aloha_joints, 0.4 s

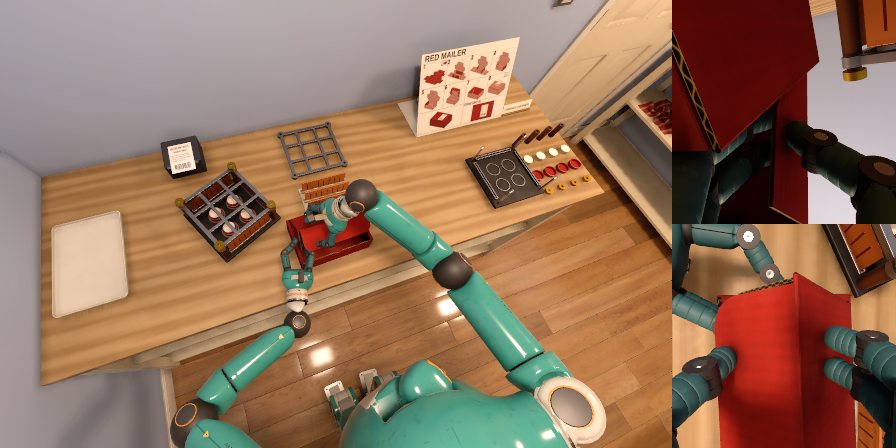R joints 81 12 -28 63 58 -95 45, 577 69 178, 15 39 -91, 98 5 18, 56, tips 0 -40 146, 12 33 146, -12 34 147. L joints 49 52 -67 111 -36 -51 -6, 579 121 108, 96 -29 -6, 29 91 28, 0, tips 0 9 145, 12 -9 147, -12 -4 143. Torso joints 482. Base. Camera 266 184 974, 36 -20 -91, -33 -94 8
[0.857, 0.908, -1.161, 1.935, -0.629, -0.892, -0.110, 0.00, 0.000, 0.009, 0.145, 0.012, -0.009, 0.147, -0.012, -0.004, 0.143, 1.414, 0.215, -0.488, 1.105, 1.004, -1.657, 0.778, 0.45, 0.000, -0.040, 0.146, 0.012, 0.033, 0.146, -0.012, 0.034, 0.147, 0.482, 0.000, 0.000, 0.000]

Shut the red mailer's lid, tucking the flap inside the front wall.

[0.859, 0.909, -1.161, 1.936, -0.625, -0.893, -0.113, 0.04, 0.000, 0.013, 0.145, 0.012, -0.012, 0.147, -0.012, -0.008, 0.144, 1.403, 0.217, -0.493, 1.119, 0.993, -1.644, 0.777, 0.30, 0.000, -0.033, 0.145, 0.012, 0.029, 0.146, -0.012, 0.030, 0.146, 0.482, 0.000, 0.000, 0.000]
